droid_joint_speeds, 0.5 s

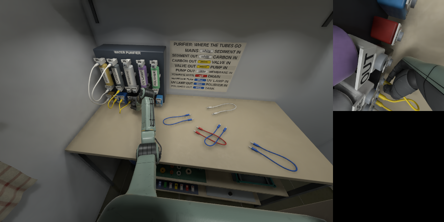R joints 79 49 66 32 -83 123, 388 -758 73, 92 -37 -16, -21 -10 -97, 0, tips 21 48 147, 21 78 150, 9 54 75, -13 51 67. Torso joints 440. Base. Head -84 43. Camera 38 -83 626, 7 -73 -68, -100 -10 0

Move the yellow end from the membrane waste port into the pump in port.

[0.00, 0.00, 0.00, 0.00, 0.00, 0.00, 0.85, -0.003, -0.039, 0.003, -0.001, 0.016, 0.000, -0.002, -0.002, 0.015, 0.000, -0.007, 0.013, 0.000, 0.000, 0.000, 0.000, 0.00, 0.00]
